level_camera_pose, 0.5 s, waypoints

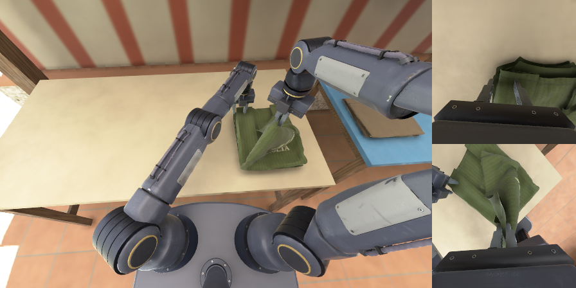R 208 446 359, 0 100 0, 75 0 -66, 6. L 116 654 590, 0 100 1, 100 0 6, 44. Base. Camera 732, 0 86 52, 100 0 0
R552612340500600500575500434006 L529664398500600501600500506044 B500500500

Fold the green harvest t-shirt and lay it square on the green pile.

R552611340499600500575500434007 L529665398
